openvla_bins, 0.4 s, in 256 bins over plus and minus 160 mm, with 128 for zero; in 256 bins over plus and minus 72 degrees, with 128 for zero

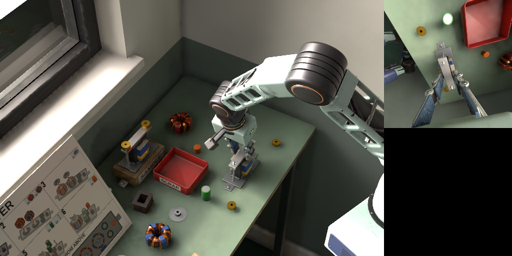R 135 60 1685, 19 45 87, -85 -38 38, 31. Camera 2120, -3 -69 -72

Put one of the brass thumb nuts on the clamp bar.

126 120 111 125 120 120 58
